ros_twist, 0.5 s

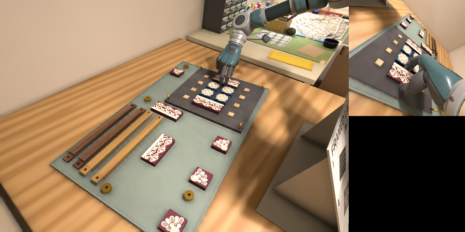R 449 -421 38, 2 6 -100, 21 98 6, 44, tips 15 17 124, 24 76 125, 6 76 125, -10 43 56, -22 42 51. Base. Camera 407 396 522, 23 -71 -66, -94 -34 3

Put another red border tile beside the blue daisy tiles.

twist: {linear: {x: 0.007, y: 0.022, z: 0.058}, angular: {x: 0.01, y: 0.00, z: -0.09}}
gripper: {position: 0.051}
thumb: {thumb_x: 0.000, thumb_y: -0.012, thumb_z: 0.000}
index: {index_x: 0.000, index_y: 0.008, index_z: 0.000}
middle: {middle_x: 0.000, middle_y: 0.009, middle_z: 0.001}
ring: {ring_x: 0.000, ring_y: -0.003, ring_z: 0.003}
little: {little_x: 0.000, little_y: 0.000, little_z: 0.000}
cmd_vel: {linear: {x: 0.000, y: 0.000}, angular: {z: 0.000}}
